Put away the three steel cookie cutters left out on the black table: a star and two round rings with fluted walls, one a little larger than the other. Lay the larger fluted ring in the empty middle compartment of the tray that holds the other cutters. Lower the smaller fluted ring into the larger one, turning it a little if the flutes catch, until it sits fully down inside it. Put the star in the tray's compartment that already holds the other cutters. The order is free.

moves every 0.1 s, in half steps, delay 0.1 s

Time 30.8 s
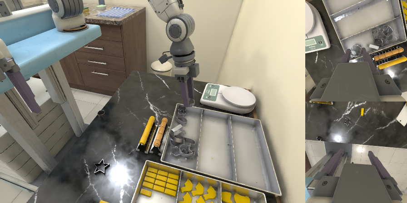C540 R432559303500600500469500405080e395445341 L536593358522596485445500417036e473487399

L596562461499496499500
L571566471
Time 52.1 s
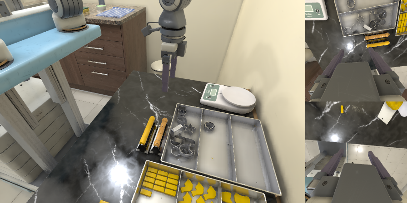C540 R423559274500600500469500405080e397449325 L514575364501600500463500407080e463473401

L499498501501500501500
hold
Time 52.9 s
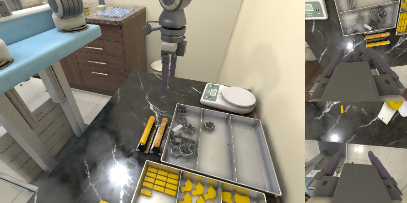C540 R423559274500600500469500405080e397449325 L513575364500600500463500407080e463473401

hold
hold
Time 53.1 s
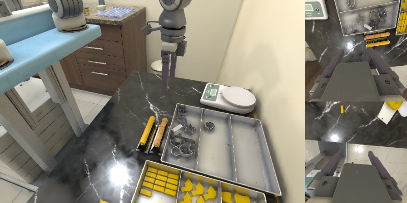C540 R423559274500600500469500405080e397449325 L514575364500600500463500407080e463473401

done
